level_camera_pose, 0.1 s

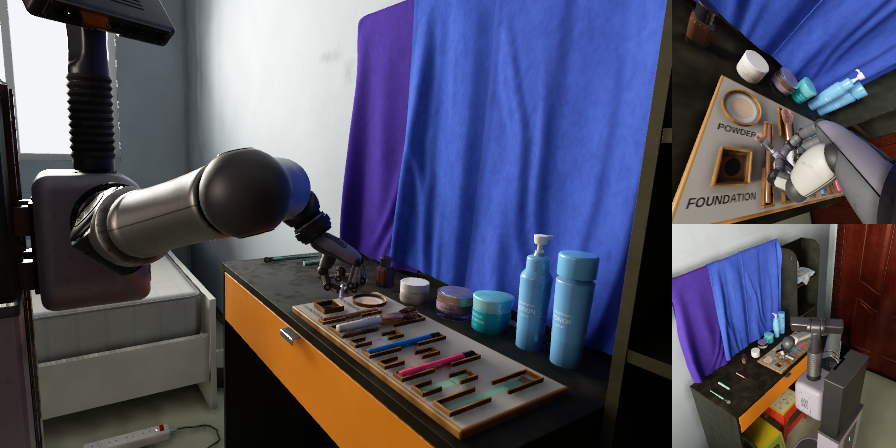R 20 259 752, -1 100 1, 100 1 -9, 0, tips 15 31 90, 16 47 91, 5 37 54, -8 35 49. Base. Camera 1061, 1 18 98, 100 -3 0
R505565438499600501600501491000t500500500i500500500m500500500r500500500 B500500500

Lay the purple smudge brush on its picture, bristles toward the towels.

R511565426500600500584500445000t501503499i501498498
